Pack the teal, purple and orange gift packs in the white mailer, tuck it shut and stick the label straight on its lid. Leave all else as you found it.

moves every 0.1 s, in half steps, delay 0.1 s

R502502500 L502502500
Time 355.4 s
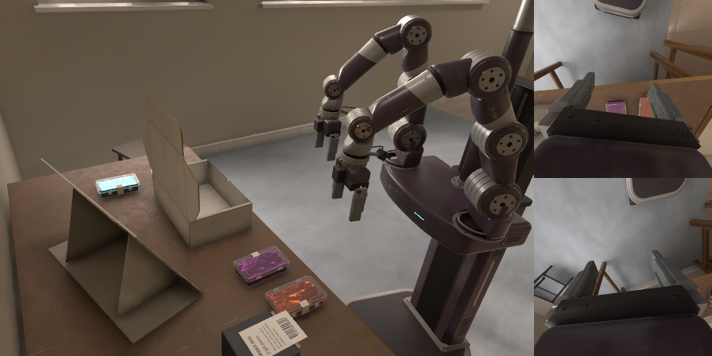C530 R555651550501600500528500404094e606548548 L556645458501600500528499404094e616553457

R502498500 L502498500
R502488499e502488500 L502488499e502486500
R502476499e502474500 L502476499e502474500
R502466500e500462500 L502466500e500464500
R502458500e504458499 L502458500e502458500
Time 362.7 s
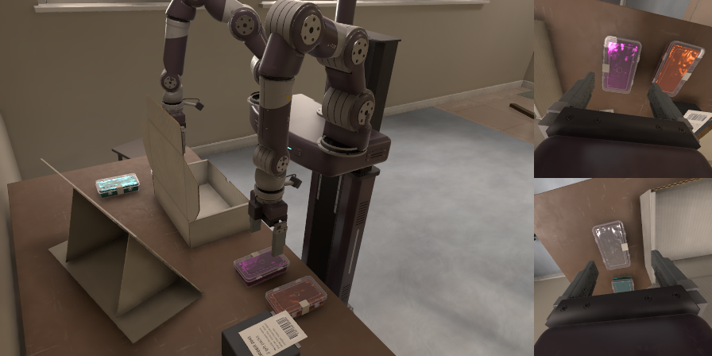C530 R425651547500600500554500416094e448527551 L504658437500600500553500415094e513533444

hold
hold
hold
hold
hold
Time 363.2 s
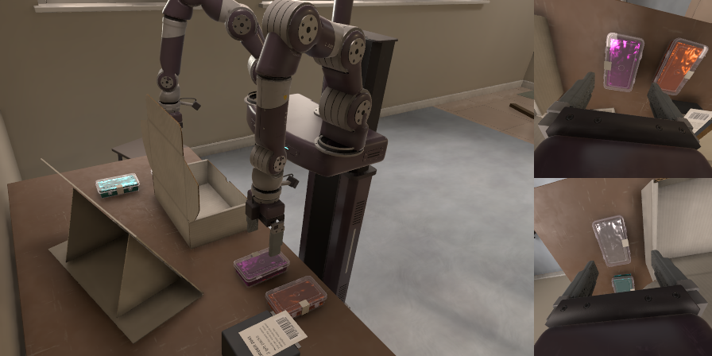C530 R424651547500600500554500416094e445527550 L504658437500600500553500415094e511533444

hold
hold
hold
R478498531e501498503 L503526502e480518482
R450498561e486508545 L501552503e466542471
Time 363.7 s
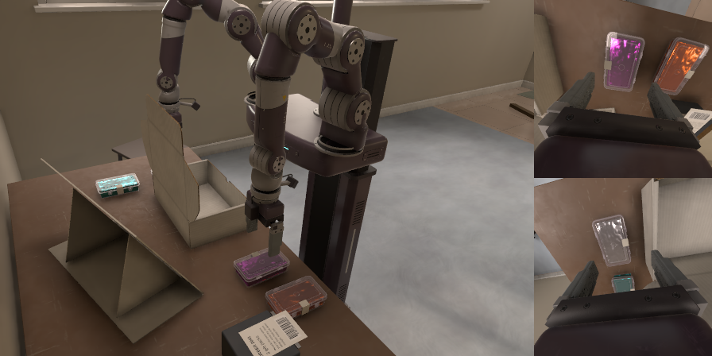C530 R423651547500600500554500416094e445527550 L503659437500600500553500415094e511533443

R420500577e474516554 L500562504e467554472
R402502571 L500560504e473554478
R387510533 L501564503
R381518483 L502566501
R385522444 L503554499499498502500
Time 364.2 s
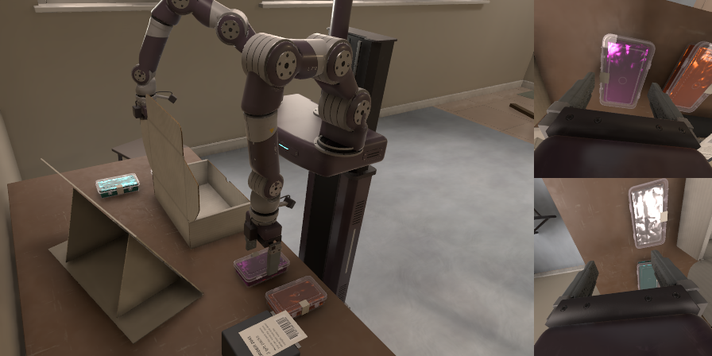C530 R398652561501600499554499416094e437534561 L503676438500600500553500415094e502548436

R390524422 L504538497
R395526413 L503520499
R408526411
R444526404
R483526399
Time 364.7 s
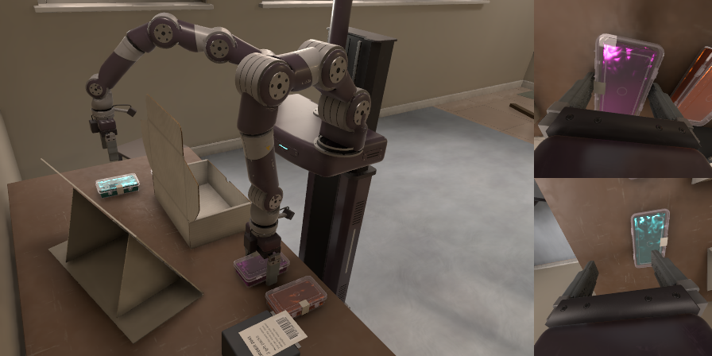C530 R372658542501600501554500416094e425556549 L503683437500600500554500416094e500556434

R517518418498502503500
R535510446 L503502499500500500476
R528504475
hold
hold
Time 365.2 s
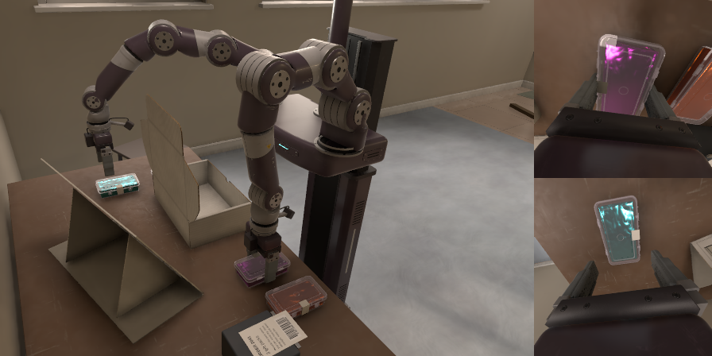C530 R375662524500600500553500415094e426560539 L503682437500600500554500416077e500556434

hold
hold
L502506501500500500504
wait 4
R500536504500504500500 L502466501
R496570507500508500500 L498426503
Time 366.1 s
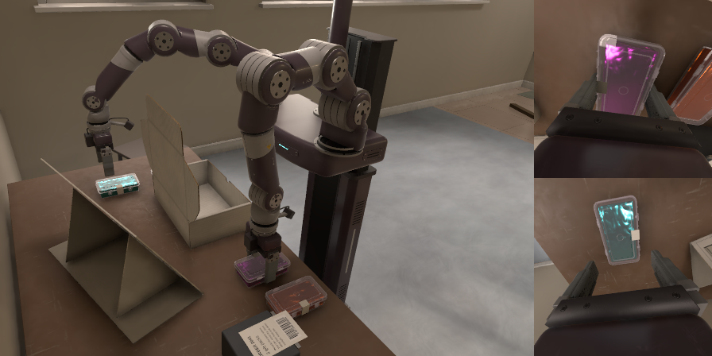C530 R374663524500600500553500415094e426560539 L503681438500600500554500416077e500556434

R497580505 L488396514
R498572503 L475388532
R501556503 L450412561
R502538501499500502476 L424448586
R500522500 L412468600
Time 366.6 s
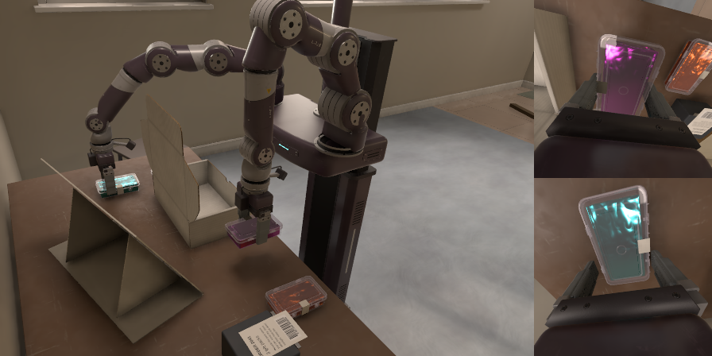C530 R374681525501600500550500413094e423575538 L494656447499600500554500416077e505531450

L409474605
L411482609
L414492612
L417500614
R503506499501500503504 L427506610
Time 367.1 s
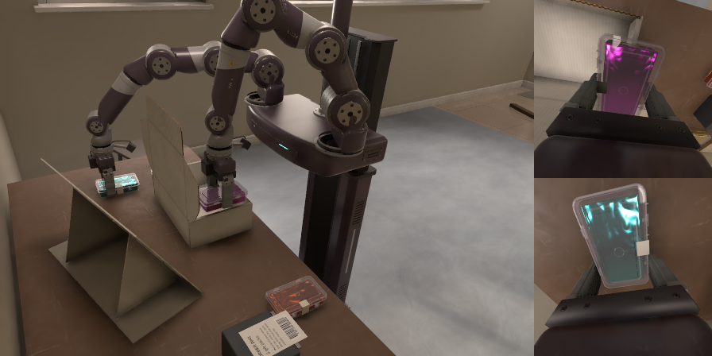C530 R374682525500600500550500413077e422577538 L471651475501600498554498416077e496529475

L444514588
L461520561
L480514532503500502500
hold
hold
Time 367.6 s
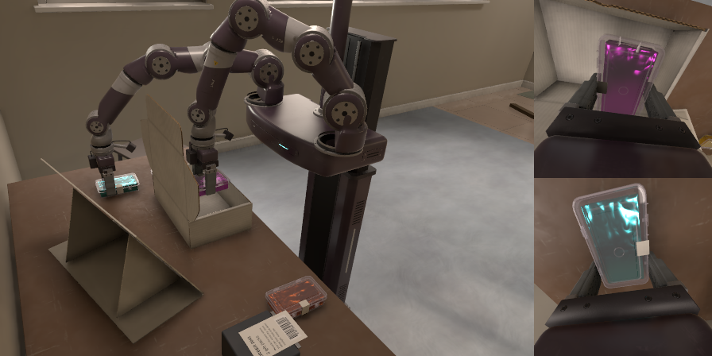C530 R374682525500600500550500413077e423577538 L459654492500600500554500416077e490535488

L503502499
L503506499
L504530497
L505558496
L504580497
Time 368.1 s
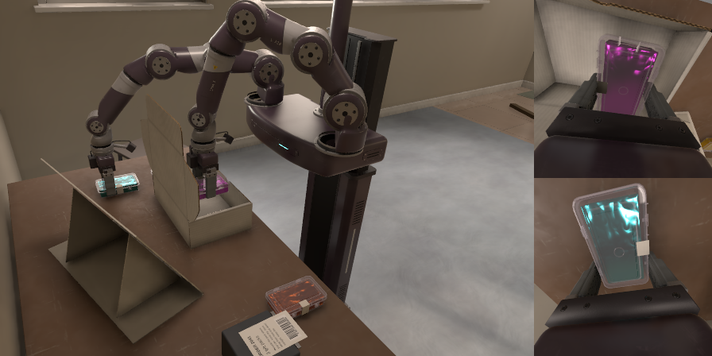C530 R374682525500600500550500413077e423577538 L459657492500600500554500416077e489537488

L503590499
L503578499
L503562499
L501544498
L503530499499502502512
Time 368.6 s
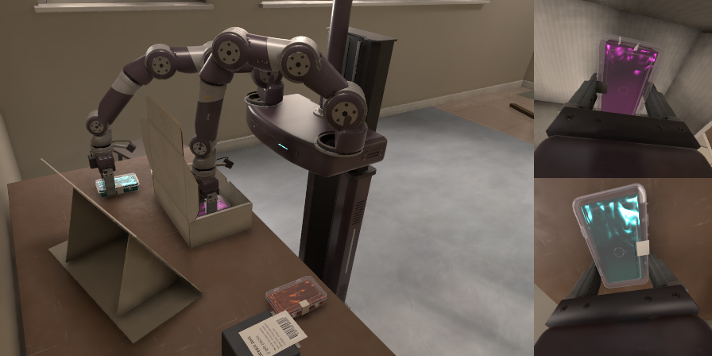C530 R374682525500600500550500413077e423577538 L459679491500600500554500416077e480554489

L503514499
L503506499500500500500
hold
hold
hold
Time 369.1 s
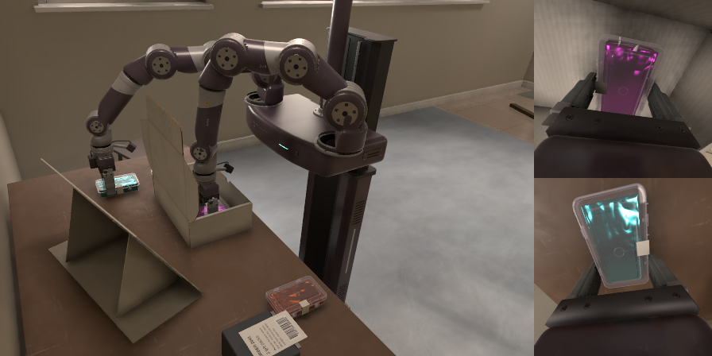C530 R374682525500600500550500413077e423577538 L459682491500600500554500416089e479558489

R502470501 L502466501
R498434508 L502428501
R482418536 L504398497
R467424571 L511386492500500500505
R466440598500498500500 L531408465
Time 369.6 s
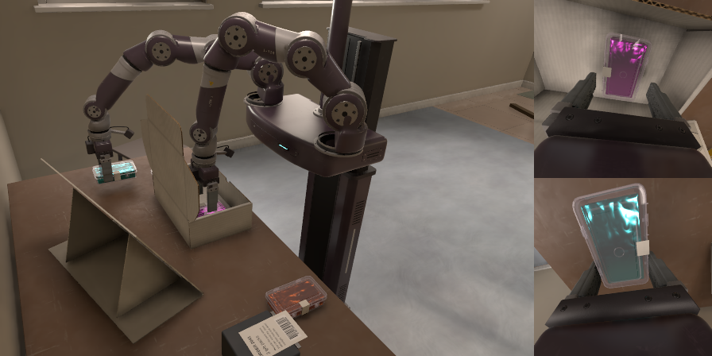C530 R372671528499600500550500413077e423567541 L459668491499600500554500416089e484545488

R485452609e498484536 L554442432501502498500e539434451
R534456595 L572478409
R583456572 L582504399
R611458556 L586512397498502499500
R623460546502500497500 L586514397
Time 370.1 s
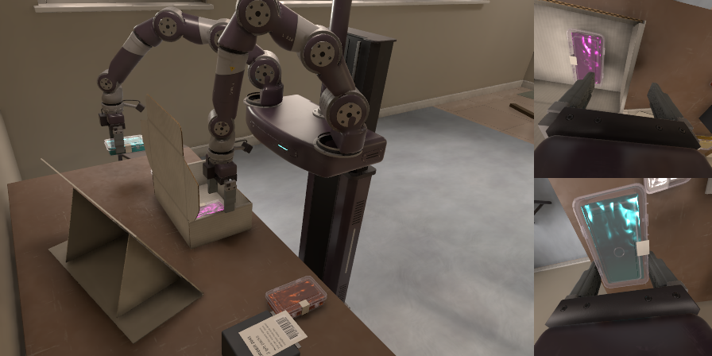C530 R378656554498600499551500414077e428553556 L476655470499600501553501415094e494530474

R625464543 L583516398
R624466540e547412522 L584516396498502499500e549508413
R628468526500500496500e523448513 L586516397e570512420
R628472505 L586514397e581512426
R617484463501498498500e554454478 L584514396e585514431
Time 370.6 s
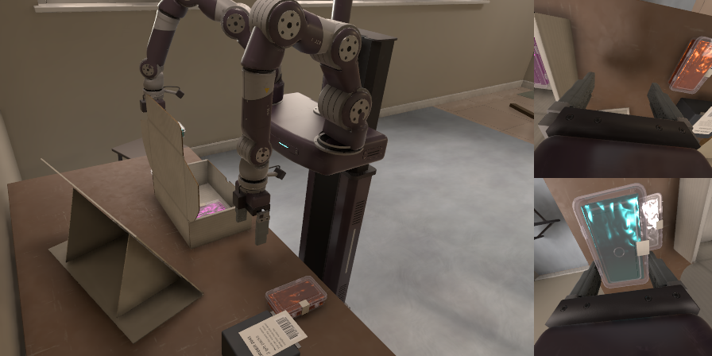C530 R410646564499600499551500414077e442529562 L498658443500600500551500414094e504532451

R598498420e534472448 L583512397500502500500e578512434
R572510392499498497500e517490429 L581514397e571512432
R554520379e510502416 L577516404
R547520372498496499500 L563512425
R544520373 L545508449497502498500
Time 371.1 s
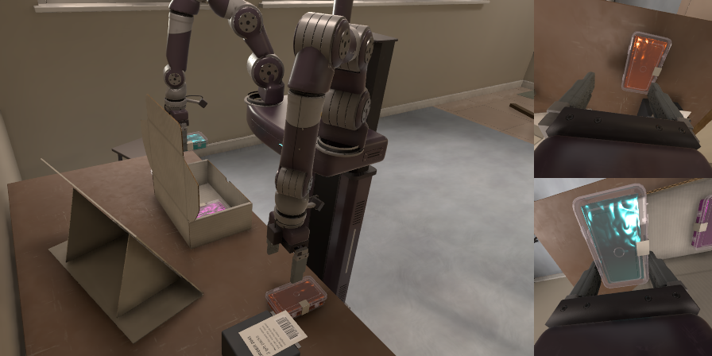C530 R430647543500600501551501414077e451523548 L516661419499600501550502414094e525536433

R545522376 L526504474
R541522386497498498500 L511502492
R533524408
R525524436
R514516467
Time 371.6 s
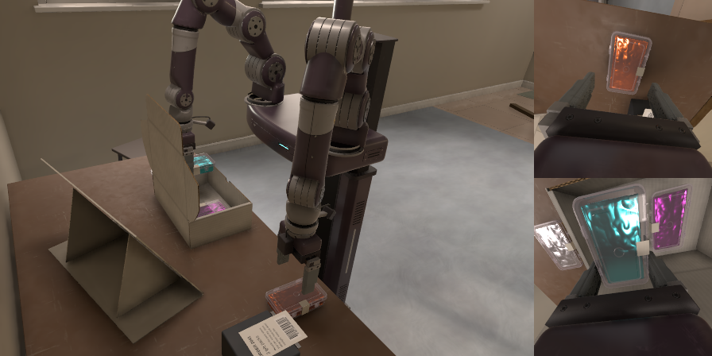C530 R440652513500600501553501415077e456528525 L522662412500600500550500413094e529538429

hold
hold
hold
R502502501
hold
hold
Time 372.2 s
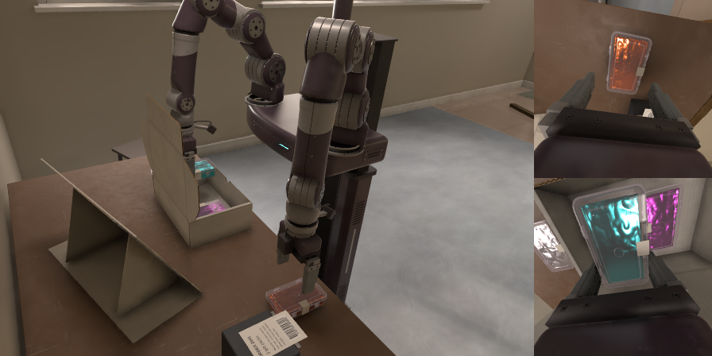C530 R442654509500600500553500415077e456530521 L522662412500600500550500413094e529538429

R501502503 L499500502
hold
R501502503
L501502503
hold
R503518504 L504520500
R503546506 L513552493
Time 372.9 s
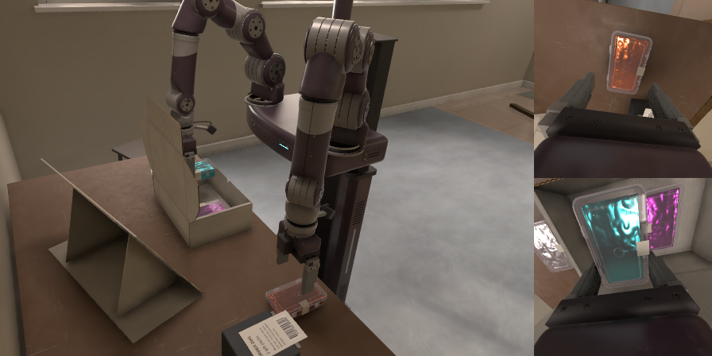C530 R442655509500600500553500415077e456530521 L522663412500600500550500413094e529538429

R502570505 L516574493
R501588503e460572466 L509578496
R503586502e461574467 L502564501
R503570504e473560475 L501546503e499540497
R503552504 L503528504e502524501
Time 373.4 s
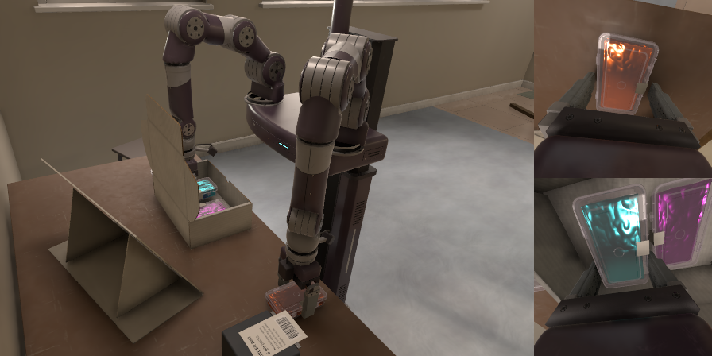C530 R442675509501600501553500415077e447546514 L524680411500600501550501413094e528553420

R501536503 L503510504e501508498
R501522503499500502512e495514497 L501502503499498502476e501498503
Le501498503
R501508503
hold
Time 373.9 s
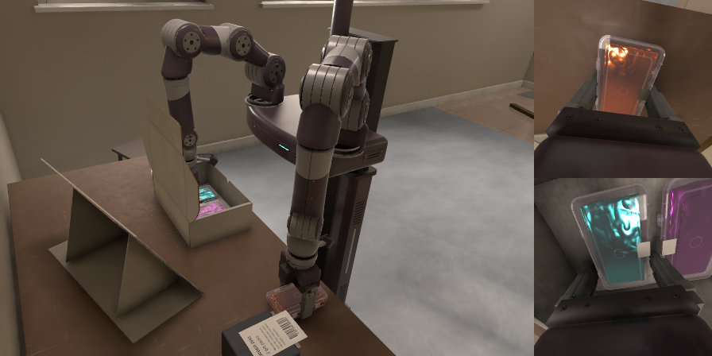C530 R442681510500600500553500415089e445555512 L524682411500600500550500414078e528556421

hold
hold
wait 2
R499500502
hold
hold
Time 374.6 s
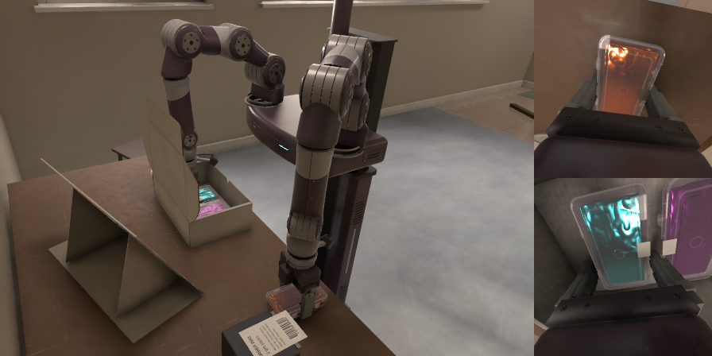C530 R442681510500600500553500415089e445555512 L524682411500600500550500414078e528556422

hold
R501464503 L501462503
R501422503 L498422503
R501390507 L490394517
R497380517500494500505 L476390535
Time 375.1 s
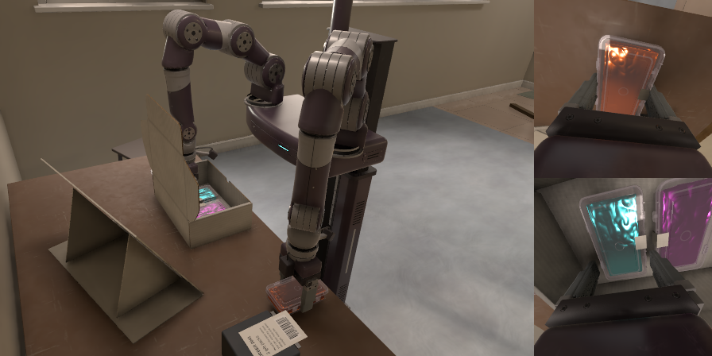C530 R442673509499600500553500415089e447546514 L524674411499600500550500414078e529549425

R480406555501476498500 L448420565
R460444595503456499500 L420458593
R448478617503444499500 L409478605
R445498627503440499500 L408482607502498501500
R444504632502438501500 L409482609
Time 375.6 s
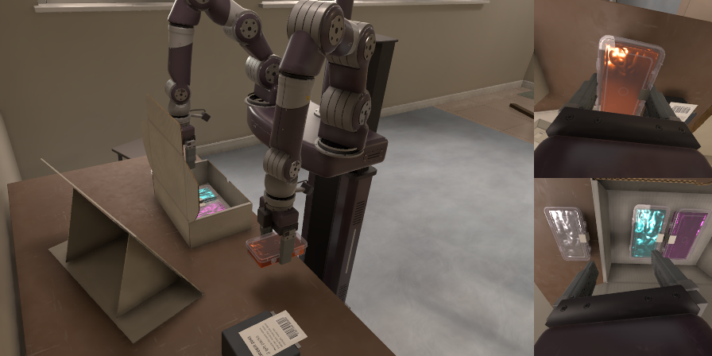C530 R436652523499600499571500430094e450527534 L511656426500600499550499414078e520532444

R449504632503438502500 L410484610
R450502630503434502500 L412486611505500503500
R452500613503428502500 L413488609505498503500
R468496560503424502500 L412490611
R488492500504428500500 L417496611
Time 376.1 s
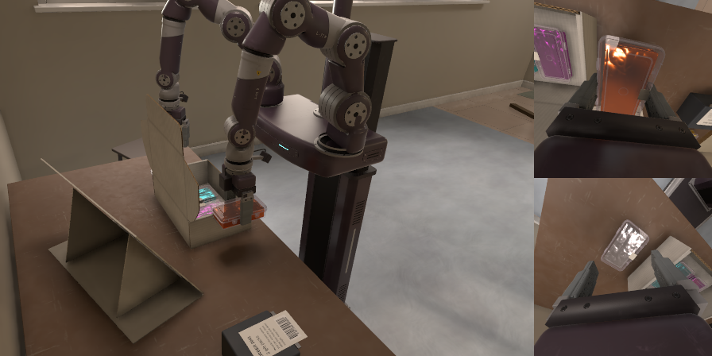C530 R420652559500600498599500490094e442529560 L484651458501600499552499415078e507529466

R502488460503446502500 L421500612
R511490449502466501500 L423504613503498502500
R511496467500484500500 L425506616
R505500491 L430508612
L446514589503500502500
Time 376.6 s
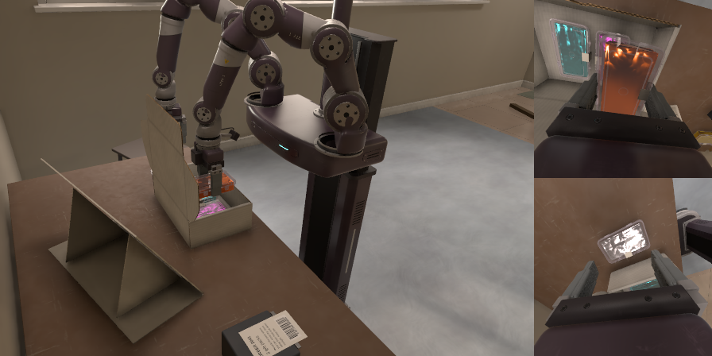C530 R420650553500600500594500533094e444527555 L462651488501600498553498415078e497534485

R502502501500500500500 L461518561
L481512530
hold
hold
R503500499
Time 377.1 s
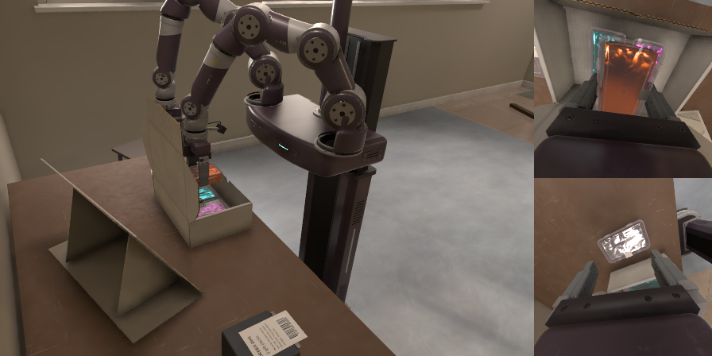C530 R420650553500600500594500533094e444528555 L453654502500600500553500415078e492540493

hold
hold
hold
R504500497
hold
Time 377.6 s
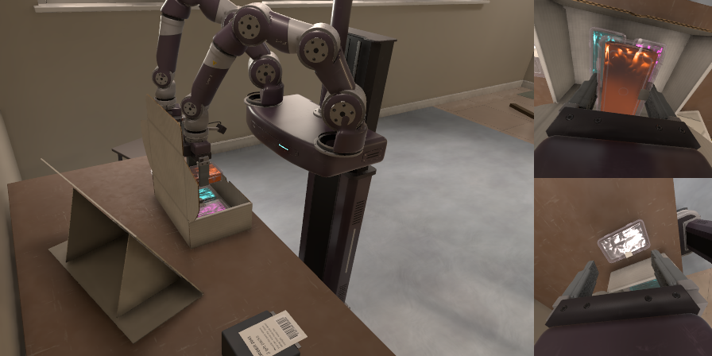C530 R420650553500600500594500533094e444528555 L453654502500600500553500415078e492540493

hold
hold
L505534496
L506566494500498500500
L503572495
L501564498
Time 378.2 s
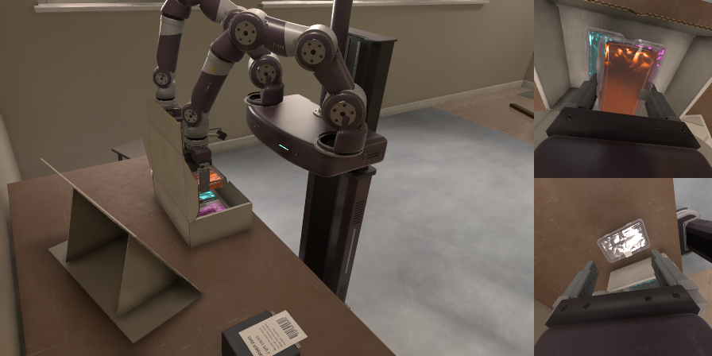C530 R420650553500600500594500533094e444527555 L453661501501600500554500416078e489545493

L503550499
L504534500501500503511
L503516499
L503506499
hold
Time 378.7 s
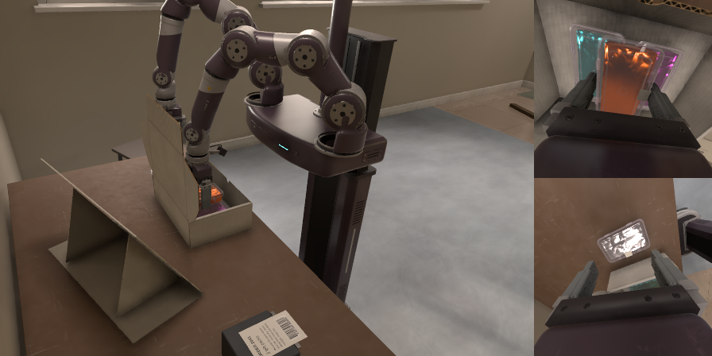C530 R420650553500600500594500533094e444527555 L453672501500600500554500416089e485554494

hold
hold
L503464499
L505426496500502500505
L516408479500512500500
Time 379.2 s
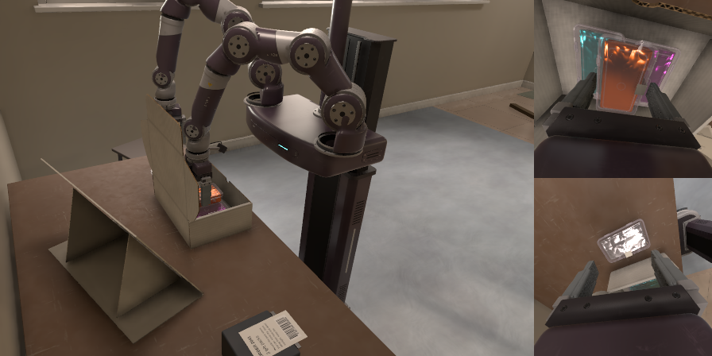C530 R420650553501600500594500533094e444527555 L453670501500600500554500416089e486551494

L534410455498524499500
L556442426498538499500
L571482402498552499500
L580502391499558497500
L581504389498560499500
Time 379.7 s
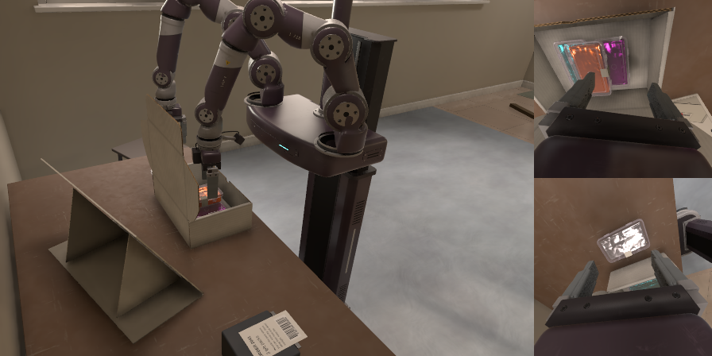C530 R420650553501600500594500533094e444527555 L466652483499600501523501403094e498534483

L579500388498560499500
L576494389497562498500
L563476388497566498500
L547454389497568498500
L525430395497568498500
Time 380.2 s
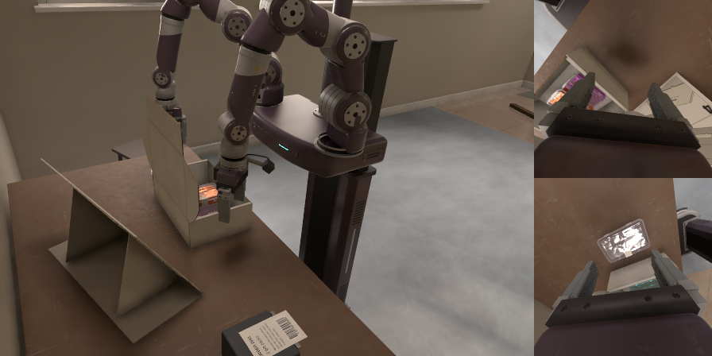C530 R420650553501600500594500533094e444527555 L483649457499600502471501404094e508528465

L507414405496564500500
L492406415496560500500
L486406428497556498500
L486426444497542496500
L490450460498528499500
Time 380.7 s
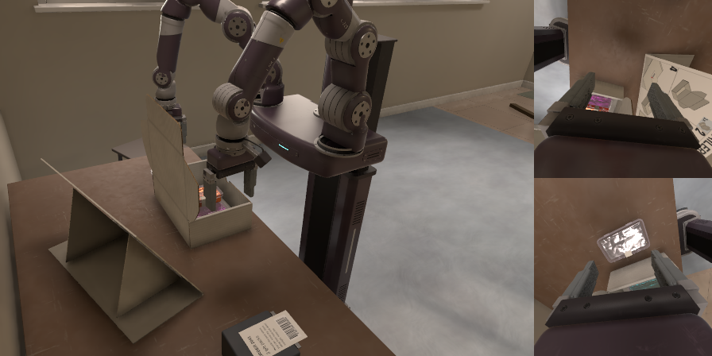C530 R420650553500600500594500533094e444527555 L483624431499600501420500440094e522518459

L497474480498516499500
L501490494
L503500499
hold
hold
B493495500
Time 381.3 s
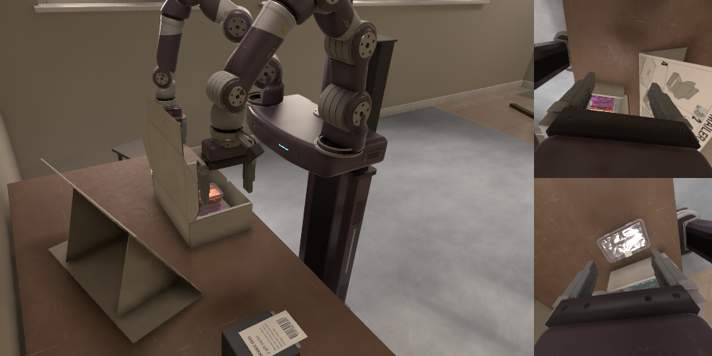C530 R420650553500600500594500533094e444527555 L482619427500600500415500448094e523516459

B482487500
B470478500
B461472500
B455468500
B454467500
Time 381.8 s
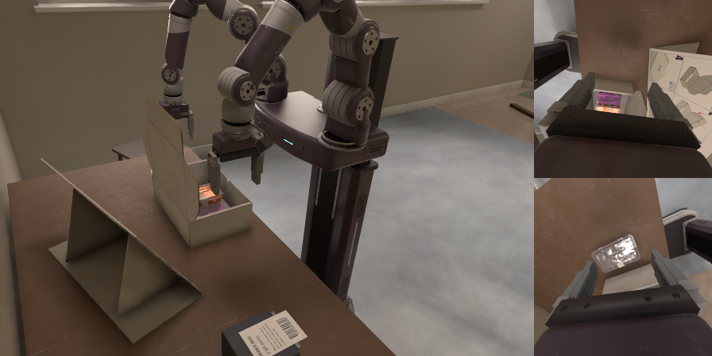C530 R425650566500600500594500533094e449527568 L488619440500600500415500448094e529516473

B458470500
B465475500
B475482500
B487490500
hold
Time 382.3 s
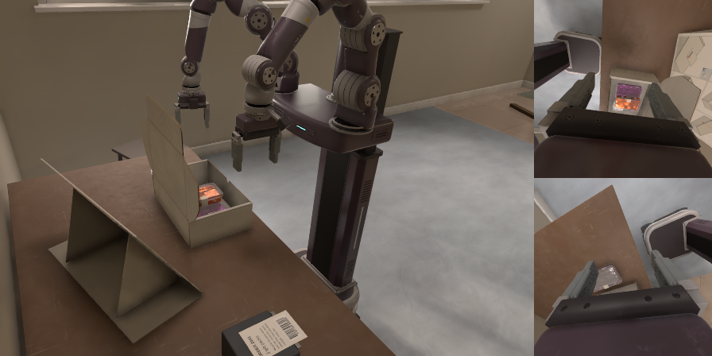C530 R435650590500600499594500533094e458527591 L497619465500600500415500448094e538516495

hold
hold
hold
hold
hold
